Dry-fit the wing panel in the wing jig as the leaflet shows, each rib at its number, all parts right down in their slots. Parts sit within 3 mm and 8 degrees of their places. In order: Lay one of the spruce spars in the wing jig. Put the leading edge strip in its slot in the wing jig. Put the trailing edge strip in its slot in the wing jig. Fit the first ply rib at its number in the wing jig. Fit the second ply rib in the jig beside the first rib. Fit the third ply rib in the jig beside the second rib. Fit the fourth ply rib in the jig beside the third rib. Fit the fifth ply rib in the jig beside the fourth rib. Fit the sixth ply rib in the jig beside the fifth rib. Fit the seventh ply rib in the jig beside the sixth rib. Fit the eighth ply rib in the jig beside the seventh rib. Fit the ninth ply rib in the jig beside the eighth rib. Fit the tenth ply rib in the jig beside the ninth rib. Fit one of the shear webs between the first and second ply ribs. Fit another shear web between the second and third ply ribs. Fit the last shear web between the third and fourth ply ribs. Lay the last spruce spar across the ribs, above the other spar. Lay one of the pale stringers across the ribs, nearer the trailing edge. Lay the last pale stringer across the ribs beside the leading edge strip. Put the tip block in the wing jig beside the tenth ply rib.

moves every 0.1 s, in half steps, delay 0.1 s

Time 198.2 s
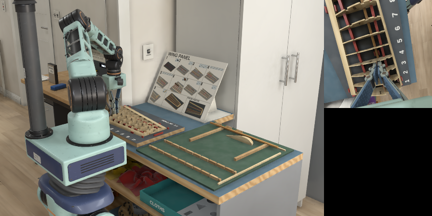C520 R444664707499600501425500434002e421554632

R500500500500500500506
hold
hold
hold
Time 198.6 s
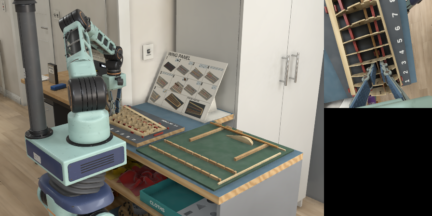C520 R444664707499600501425500434012e421554632

hold
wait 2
R500490500
R500478500
R500456500
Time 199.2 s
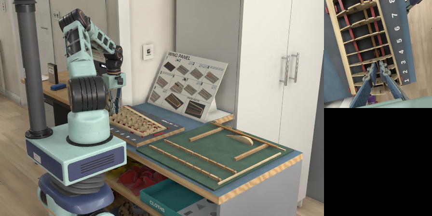C520 R444661707499600501425500434012e421552631

R505442498
R536444488
R572458477498500499503
R590476471e535478491
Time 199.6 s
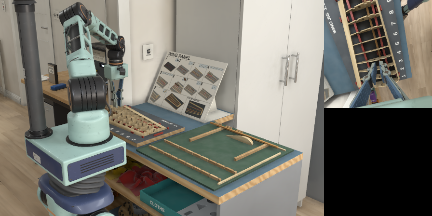C520 R452650704499600501425500434012e425546628

R598488468e537484497
R596496467e540488498
R598500468
R596502467
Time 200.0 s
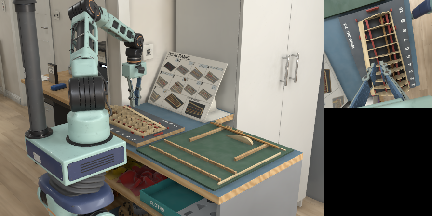C520 R474649697499600501425500434015e434543628

R598500468
R598498468
R598500468501502498500e546504501
R598500468e545508503
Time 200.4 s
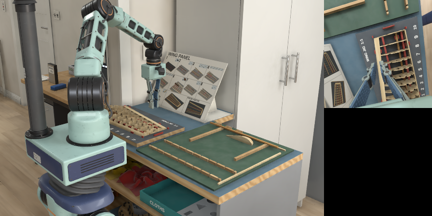C520 R496649690499600501425500434015e445542628

R596500467e551510503
R598500468
R596502467
R595500469
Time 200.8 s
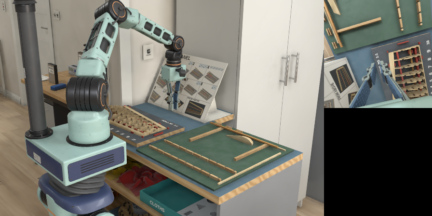C520 R517649683499600501425500434015e458545628

R598500468
R599500466e560526499
R598500468
R598500468
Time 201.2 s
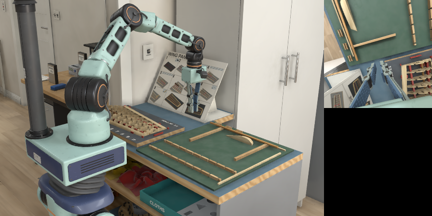C520 R539649676500600501425500434015e472550627

R599500466
R598502468
R595504469
R598508468
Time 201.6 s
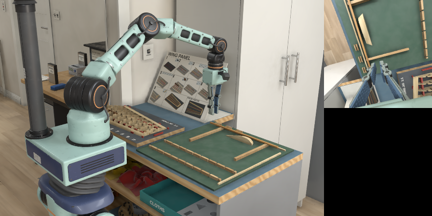C520 R561649668500600501425500434015e488559623

R593514470
R572530476501502498500
R546542486
R522538495
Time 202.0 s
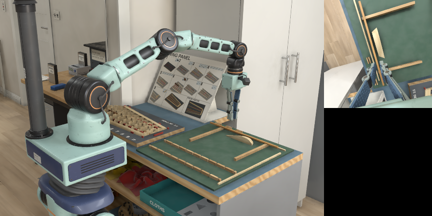C520 R578656663500600501424500435015e502572618

R507526499
R502512501
hold
hold
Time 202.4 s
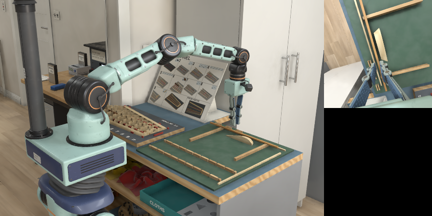C520 R578659663501600501424501435015e503574618

hold
hold
R500512500
R500526500
R500536500e500522509
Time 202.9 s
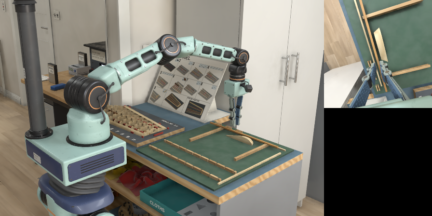C520 R578661663500600501424501435015e503575618

R501536498
R500526500
R500516500
R499506502500500500500
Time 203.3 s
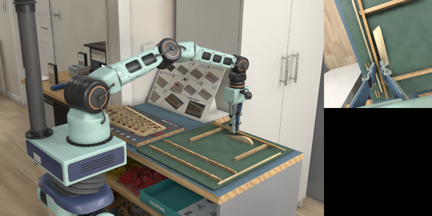C520 R578667663500600501424501435015e503579619

hold
R500500500
R500500500500500500485
hold
R500500500
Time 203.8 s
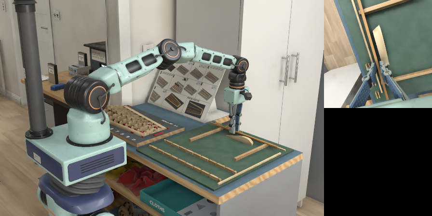C520 R578668663500600501424501435008e503579619

hold
R500498500
R500486500
R500472500
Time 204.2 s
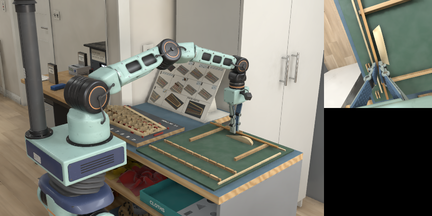C520 R578667663500600501424501435007e503578619

R500456500
R500448500
R500456500
R500474500
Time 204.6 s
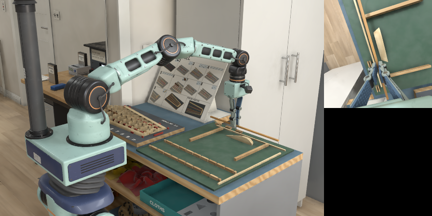C520 R578657663501600501424501435007e503574618

R500490500
hold
hold
hold
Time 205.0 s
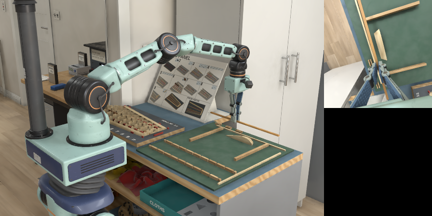C520 R578655663500600501424501435007e503573618

R492488503
R478476505
R448474514
R422480522
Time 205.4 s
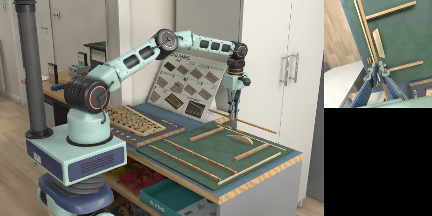C520 R570651665500600502424501435007e497566620

R404486527e419436529
R403492526e420448526
R402496528e426456519
R402498528499498502500e431462513
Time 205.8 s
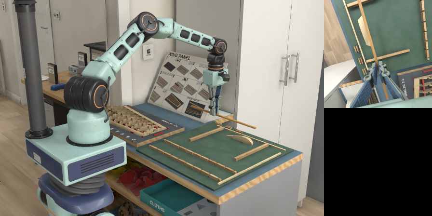C520 R548650671501600501424501435007e479553625

R402500528e434466510
R403500526499500502500e436468506
R400500527e437472504
R399500529e437474502
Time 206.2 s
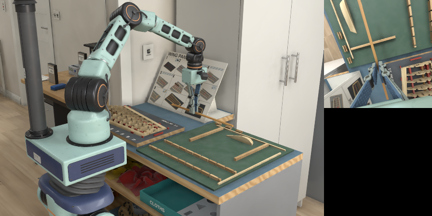C520 R529650676500600501424501435007e464546627

R402498528501500503500e441478500
R402498528e442482498
R402500528e443484496
R399500529e444486497
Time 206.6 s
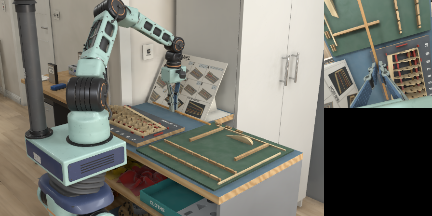C520 R506649683499600502424501435007e451541626

R400500527e445488495
R404500529e448492494
R402500528501498503500e450494495
R402500528e450496495
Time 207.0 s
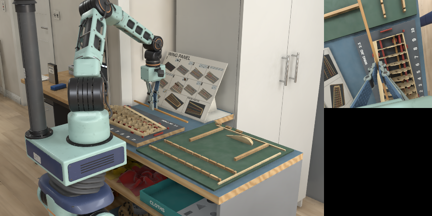C520 R484649689499600502425500434007e439539625

R402500528
R402502528
R402506528
R404514527501500503500
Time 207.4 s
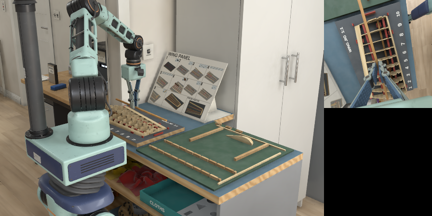C520 R462650695498600502425500434007e428539624

R424528523e463518505
R450536515502500501500
R474534508
R492526503
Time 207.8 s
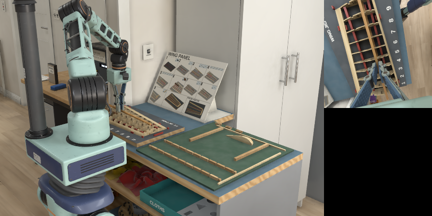C520 R450657698497600503425500434007e422544626

R502514501
hold
hold
hold
hold
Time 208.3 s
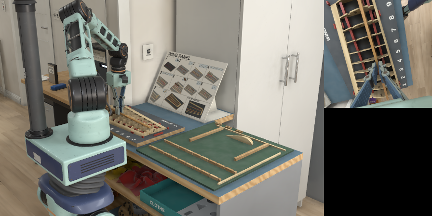C520 R450659698497600503425500434007e423544627

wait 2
R498502499
R497504501
R497508501
R500510500
R500510500
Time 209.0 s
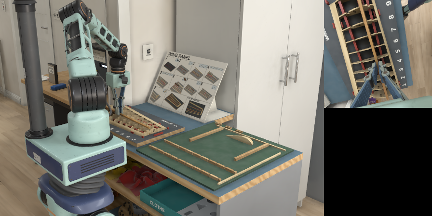C520 R450660698497600503425500434007e423545627

R500510500
hold
hold
hold
